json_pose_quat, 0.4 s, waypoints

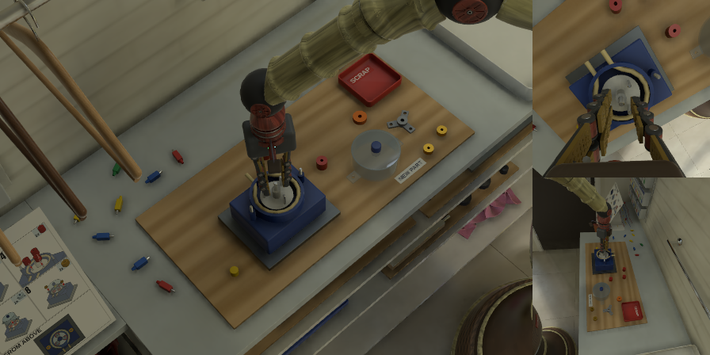R 614 361 157, -1 -1 -100, -65 -76 1, 27. Camera -20 1000 1563, 39 -38 -84, -76 -64 -7
{"arm": {"position": [0.614, 0.361, 0.157], "rotation": [0.004, 0.939, -0.345, -0.003], "gripper": 0.027}}

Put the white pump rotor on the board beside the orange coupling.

{"arm": {"position": [0.614, 0.360, 0.129], "rotation": [0.002, 0.939, -0.343, -0.002]}}
